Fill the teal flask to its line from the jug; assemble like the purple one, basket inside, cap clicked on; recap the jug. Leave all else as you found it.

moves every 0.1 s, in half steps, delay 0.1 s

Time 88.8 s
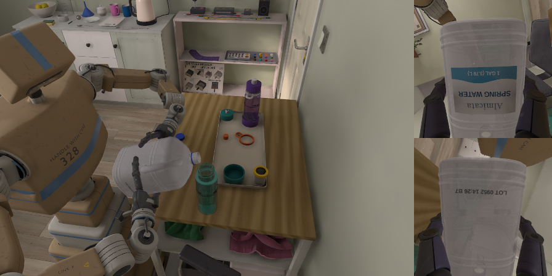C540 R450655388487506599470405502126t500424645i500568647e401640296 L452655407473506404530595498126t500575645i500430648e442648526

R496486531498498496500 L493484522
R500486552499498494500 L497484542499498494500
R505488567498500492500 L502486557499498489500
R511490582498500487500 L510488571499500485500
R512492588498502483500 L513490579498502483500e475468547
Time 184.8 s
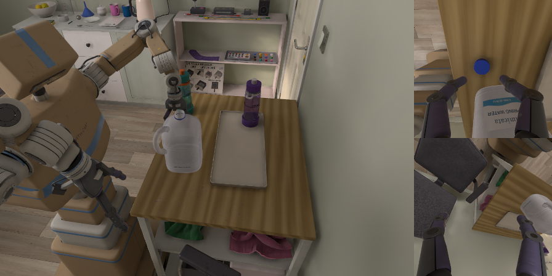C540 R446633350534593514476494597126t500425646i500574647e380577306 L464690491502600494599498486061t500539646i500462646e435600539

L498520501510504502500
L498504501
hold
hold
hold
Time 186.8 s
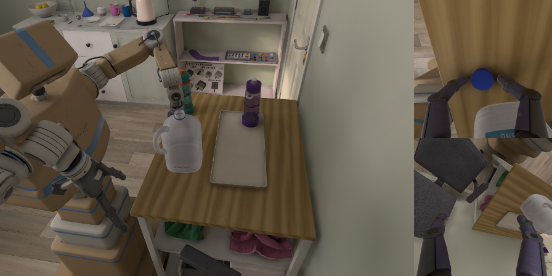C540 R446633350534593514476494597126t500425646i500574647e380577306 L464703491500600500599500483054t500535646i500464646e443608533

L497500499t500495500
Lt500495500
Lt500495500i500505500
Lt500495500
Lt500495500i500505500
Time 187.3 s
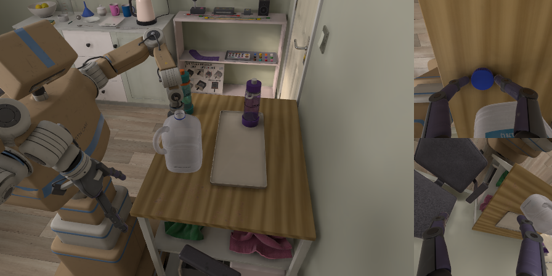C540 R446633350534593514476494597126t500425646i500574647e380577306 L464703491500600500599500483046t500529646i500467646e443608533

Lt500495500i500499500
Lt500495500
Lt500498500i500502500
Lt500491497i500516497
Lt500483494i500528492
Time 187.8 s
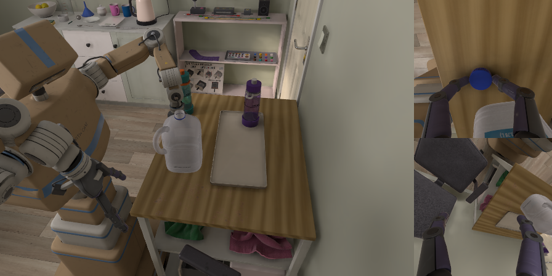C540 R446633350534593514476494597126t500425646i500574647e380577306 L465703491501600500599499483041t500525646i500467646e443608533

Lt500479491i500533488
Lt500480492i500532489
Lt500479492i500532489
hold
hold
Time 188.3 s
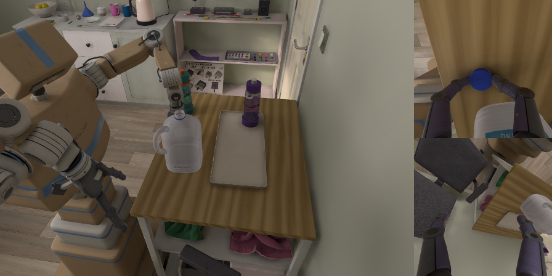C540 R446633350534593514476494597126t500425646i500574647e380577306 L464703491500600500599500483036t500523645i500470646e443608533

Rt500498499i500503499
Rt500489494i500511495
Rt500480487i500521488
Rt500476482i500524484
Rt500482485i500519486
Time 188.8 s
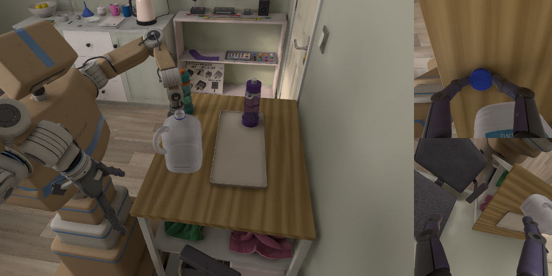C540 R446633350534593514476494597126t500411638i500587640e380577306 L464703491500600500599500483036t500523645i500470646e443608533

Rt500491491
hold
hold
R500502509504494500500t500502502i500497502 L498482501500498500500
R505510518512488501500t500505505i500494504 L500462500500494500500
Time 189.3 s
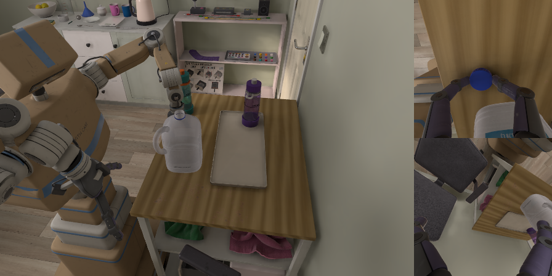C540 R446633350534593514476494597126t500399626i500601629e380577306 L464703491500600500599500484036t500523645i500470646e443608533

R509520531519482502500 L499440498500482500500
R513530547525476501500t500505504i500495503 L498420496500468500500
R518542565527474500500t500504502i500497502 L499402494500450500500e478442493
R523550580528474497500t500508505i500491506 L501388493501434502500e471422483
R525554588529474494500t500501501i500499500 L503384492501424502500e468420476
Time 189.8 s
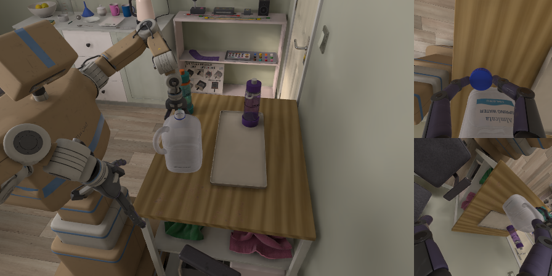C540 R450641363528588538458476587126t500406632i500594634e385585302 L465683490501600499599499514036t500523645i500470646e438599534

R526556590529474494500i500501499 L503386492501418502500e466424473
R526558590527474491500t500497498 L503388492501414502500e463426467
R528558589528472488500 L503388492500412500500e463430463
R526556586529468483500 L503394489500408500500e464438456
R526554581531466477500 L506402486499406503500e470444446
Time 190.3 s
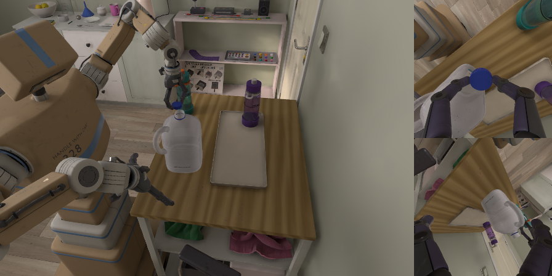C540 R457656388520574564435461565126t500406632i500594634e400597303 L466653488501600500561500580036t500523645i500470646e428578528

R525556579532466475500 L506416472501404502500e478452435
R526556577533468472500 L508430453500402500500e488460425
R526558577534470469500 L509450435500400500500e500474417
R526556577534472465500 L511466420500402500500e509484412
R525554575533476463500 L511482411500404500500e513494412
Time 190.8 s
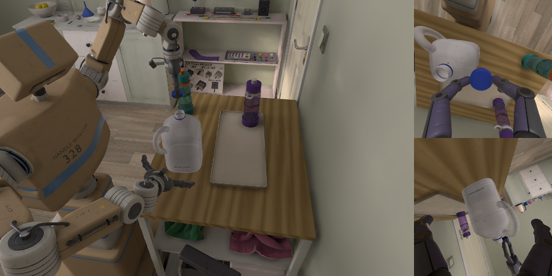C540 R464671409511548587411465530126t500406632i500594634e415618309 L469635476500600500474500597036t500523645i500470646e422566511

R524554578532478461500 L510490410498402501500e514500414
R521546575526484462500 L506500425498410501500e517510433
R515538573520488465500 L504506442499418498500e516512449
R509526561512492471500 L502512465499434498500e515514472
R504514547506494477500 L500512482497452499500
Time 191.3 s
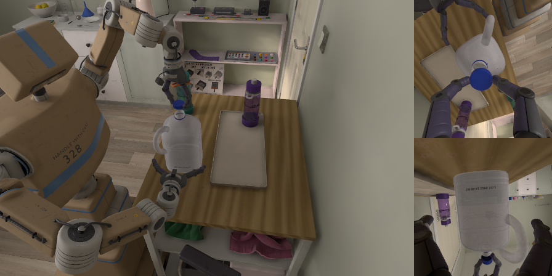C540 R470683429506523597401492508126t500406632i500594634e424639324 L471634456500600501412500547036t500523645i500470646e425566491

R500504527503498487500 L497506495498474501500
R498500510502500495500
hold
hold
hold
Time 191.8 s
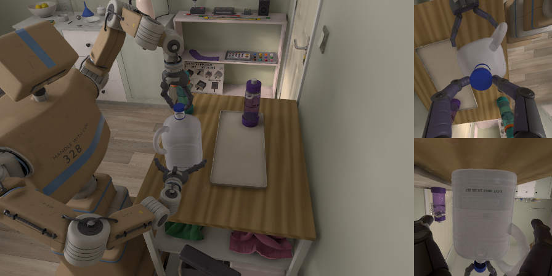C540 R471684433506521598400500506126t500406632i500594634e426643330 L471636454500600500405500532036t500523645i500470646e426567490

hold
L496500502
hold
L496500502
hold
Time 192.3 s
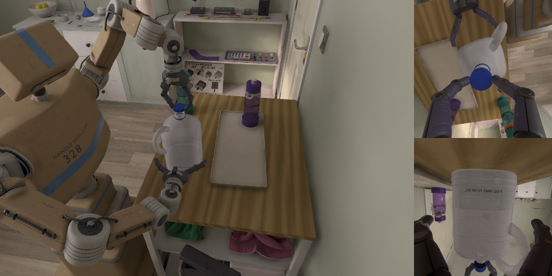C540 R471684433506521598400500506126t500406632i500594634e426644330 L471636454500600500405500532036t500523645i500470646e427567491

hold
hold
R499500516t500501501i500497502 L496498502499492498500t500477490i500537485
R501502533t500507504i500488507 L496498500500484500500t500476490i500538484
R501502542t500510508i500490507 L496500502500476500500
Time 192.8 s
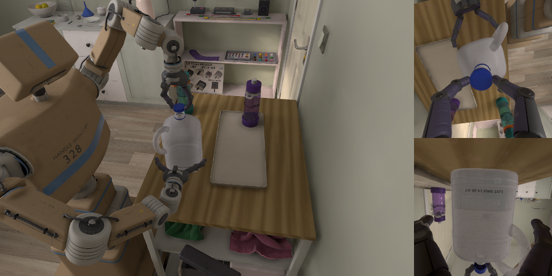C540 R471685436506521598400500506126t500406633i500593634e426644331 L471636455500600500404500528036t500523645i500470646e427568491

R500502543t500506504i500491504 L497500499500470500500e499500494
R500502538t500513507i500479508 L497498499500468500500
R499500530t500503502i500497502 L496498500500470500500
R498498517t500500501i500502500 L496500500500476500500
R500498509t500498500i500505499 L498498501500482500500
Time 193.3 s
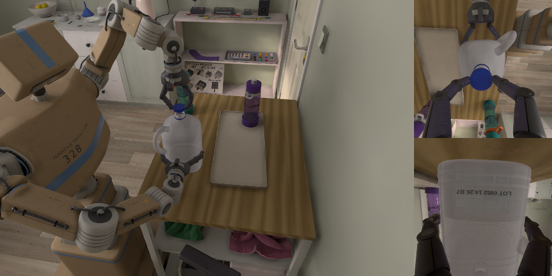C540 R471686445506521598400500506126t500419641i500579642e428646339 L471636454500600500400500502036t500523645i500471646e427568491

Rt500501502i500505498
Rt500504503i500504498
Rt500506504
Rt500506503
Rt500509503i500487506
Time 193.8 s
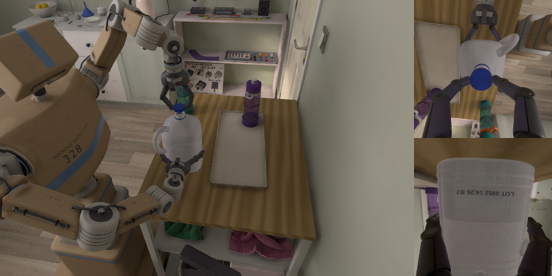C540 R472686446506521598400500506126t500420643i500585640e428646340 L471636454500600500400500497036t500523645i500471646e428568491

Rt500519506i500470510
Rt500529507i500455510 L496498500
hold
Rt500529507
hold
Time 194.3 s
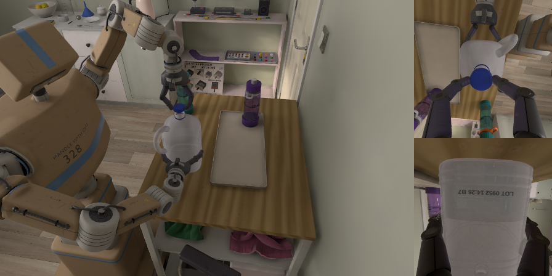C540 R472686445506521598400500506126t500424645i500578643e428646340 L471636454500600500400500497036t500523645i500471646e427568491

hold
hold
hold
Rt500528505i500455508
Rt500535503i500452507
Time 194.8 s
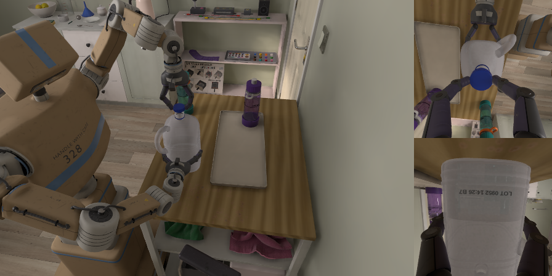C540 R472686446506521598400500507126t500428646i500575644e428646340 L471636454500600500400500497036t500523645i500471646e428568491

hold
hold
hold
hold
L495500503t500472488i500543480
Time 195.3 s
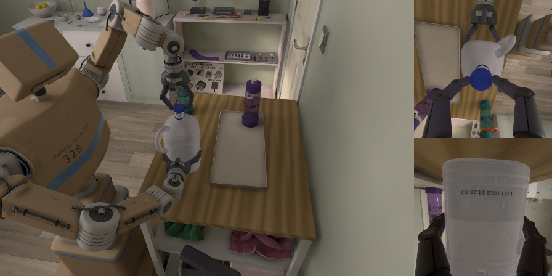C540 R472686446506521598400500506126t500430646i500575645e428646340 L471636454500600500400500497036t500523645i500471646e428568491

L495502503t500469485i500546476
L495506503t500468485i500547476
L496508500
L496510500
L496510500
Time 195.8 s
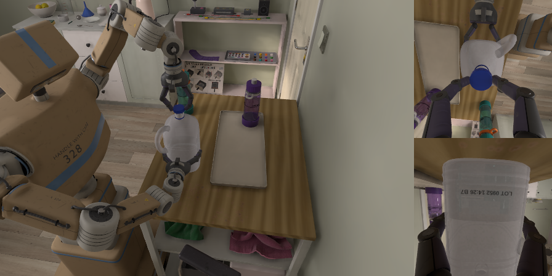C540 R472686446506521598400500506126t500430646i500575645e428646340 L471638455500600500400500497036t500523645i500471646e428569493

L497508499
L497508499
hold
hold
hold
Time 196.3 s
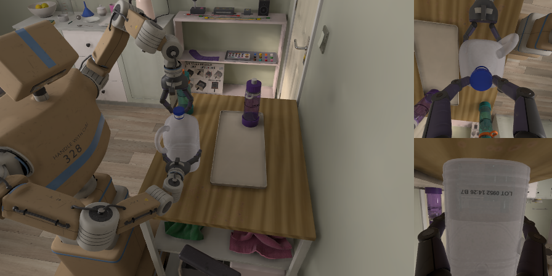C540 R472686446506521598400500506126t500430646i500575645e428646340 L471640455500600500400500497035t500523645i500471646e430570494

L499498498
L499498498500504500500
L498498501500524500500
L499498503500550500500
Rt500533504i500453507 L499498503500580500500e486488494
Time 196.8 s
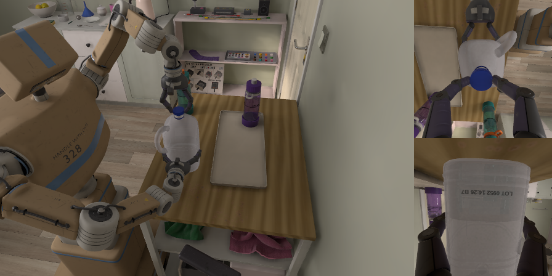C540 R472686446506521598400500506126t500431646i500575645e428646340 L470640455500600500400500509035t500523645i500471645e430570494

L499498503500602500500
L502500504500610500500e495496494
L502500504499614498500e503502496
L503498501499610498500e504504495
L503498501500614500500
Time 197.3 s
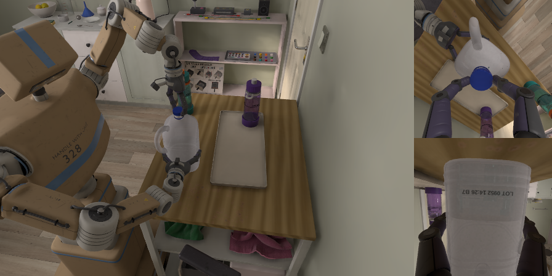C540 R472686446506521598400500506126t500431647i500576645e428646340 L471641456500600500448500586035t500523645i500471646e427567494

L503500501500614500500e503502489
L502498499500612500500e507506492
L504498498499614498500e507506492
L503500496499614498500e504502491
L501498497499610498500e506502490
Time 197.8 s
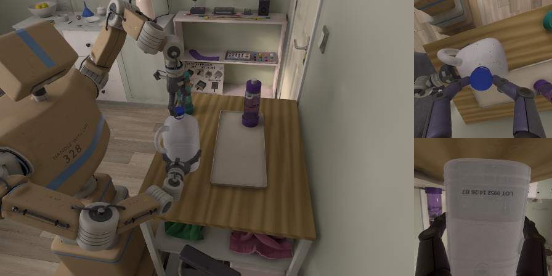C540 R472686446506521598400500506126t500431647i500576645e428646340 L472641456500600500548501588035t500523645i500471646e427568493

L500498496500612500500e506504490
L500498496500612500500e504504491
L499498494499612498500e504504494
Rt500532503i500454507 L497498495499610498500
L497498495499612498500e501502493
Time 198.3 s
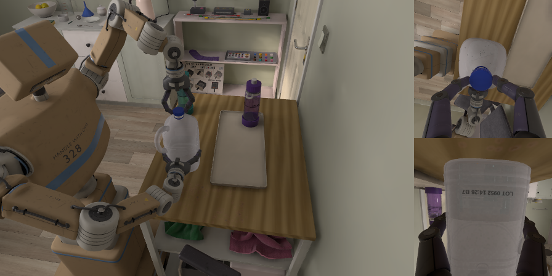C540 R472686446506521598400500506126t500431647i500576645e428646340 L472641455500600500600500505035t500523645i500471646e427568492

L495498496500614500500e506504495
L495498496500610500500e506504495
L495498496499614498500
L494498496499614498500e503502496
L494498496500612500500e508506498
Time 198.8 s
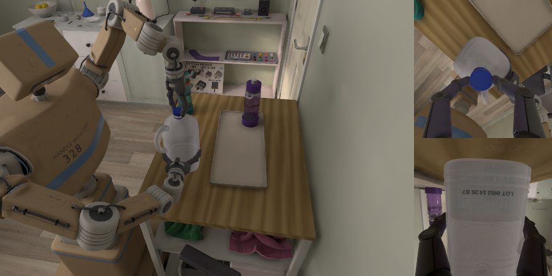C540 R472686446506521598400500506126t500431647i500576645e428646340 L472641455500600500554500416035t500523645i500471646e427567492

L495498498500612500500e508506498
L495498498500612500500e504504498
L496498500500610500500
L496498500500612500500e500500500
L496498502500612500500
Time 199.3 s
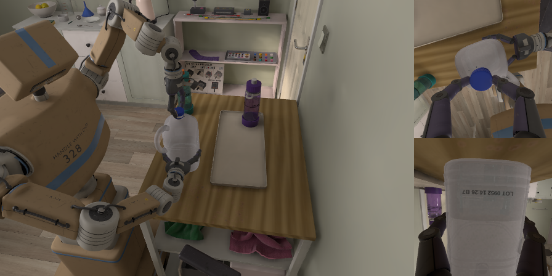C540 R472686446506521598400500506126t500432647i500576645e428646340 L471641455500600501457500410035t500523645i500471646e427567493

L498498501498592501500
L498498501500568500500t500475490i500537484
L498498501499536498500t500491498i500514497
Lt500501500i500499500
L500498500500498500500t500503500i500497500
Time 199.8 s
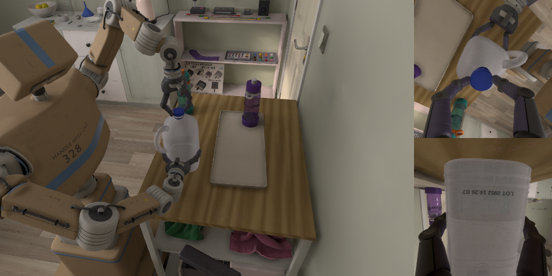C540 R472686446506521598400500506126t500432647i500577645e428646340 L470642455500600500412500452037t500524646i500471646e425566493

L500498500500494500500t500504499i500495500
L499498498500476500500t500514499i500489500
L497498499500454500500t500515500i500492501
L497498499500424500500t500511500i500496500
L499498498500402500500t500502501
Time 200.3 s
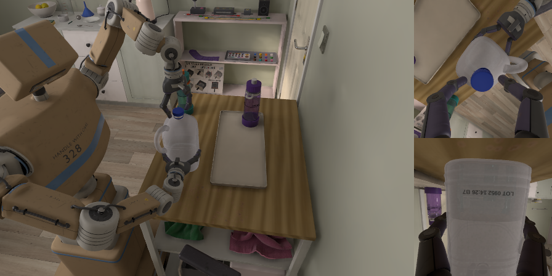C540 R472686446506521598400500506126t500432647i500577645e428646340 L471642455500600500427500431061t500539646i500461646e426567493

L501498497500394500500i500501500
L499498498500392500500e514512493
Rt500532503i500455507 L499498498500388500500t500499500e506506490
L499498498502388499500
L499498498502390499500e504504491
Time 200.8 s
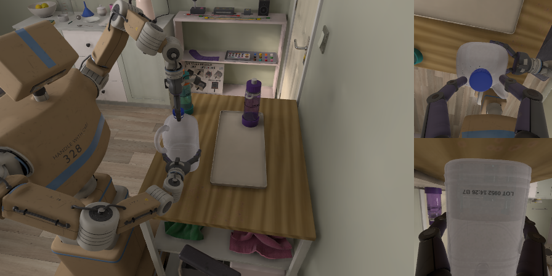C540 R472686446506521598400500506126t500432647i500577645e428646340 L471642454500600500519500402060t500539646i500462646e429569493

L500498500500392500500e499498494
L498498501500390500500e499500494
L499498503500388500500e504504494
L501498502500390500500e504504495
L499496503500390500500e505504497
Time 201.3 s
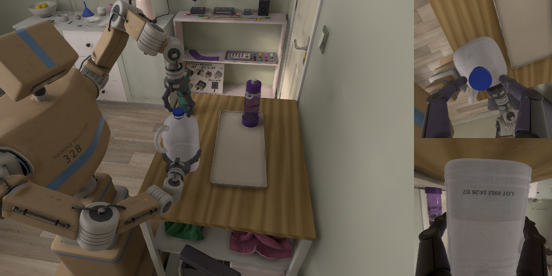C540 R472686446506521598400500506126t500432647i500577645e428646340 L472642455500600500594500465060t500539646i500462646e429569493

L496498502500388500500e505504497
L496498502500388500500e504504498
L497498504500390500500e503502496
L497498504500388500500e501500497
L495498503500390500500e503502496
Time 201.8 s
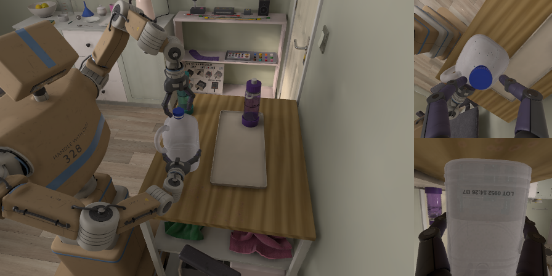C540 R472686446506521598400500506126t500432647i500577645e428646340 L472642455500600500578500562060t500539646i500462646e430570494

L494498501500390500500e503502496
L494498501500388500500e503502496
L495498503500394500500e503500496
L494498501500412500500
L496498500500438500500t500495500i500505500e504502495
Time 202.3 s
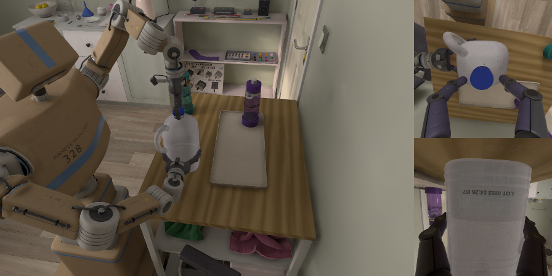C540 R472686446506521598400500506126t500432647i500577645e428646340 L472642456500600500491500600060t500539646i500462646e429569494

L497498499500464500500
L497496499500484500500t500495500
Lt500495500i500505500
Lt500495500i500505500
Lt500495500
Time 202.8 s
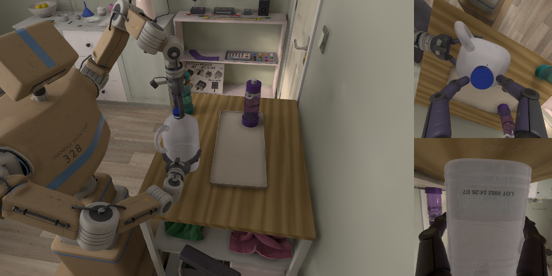C540 R472686446506521598400500506126t500432647i500577645e428646340 L472642456500600500467500594048t500532646i500468646e430569495

Rt500533503i500456507 Lt500495500i500505500
Lt500495500i500505500
L496498500t500495500i500499500
Lt500494498i500509498
L496498500500502500500t500481493i500528490
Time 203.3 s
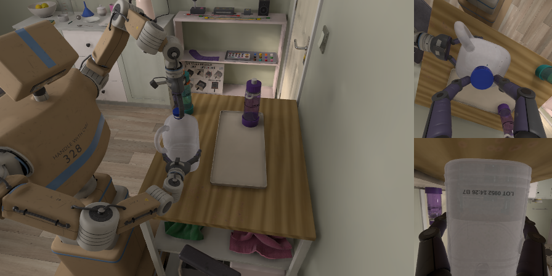C540 R472686446506521598400500506126t500432647i500577645e428646340 L472642456500600500467500595040t500526647i500470647e429569495

L497498499500512500500t500471486i500545478
L497498499500524500500t500468484i500548474
L497498499500548500500t500467484i500548474
L498498496500572500500
L497498495500594500500t500468485
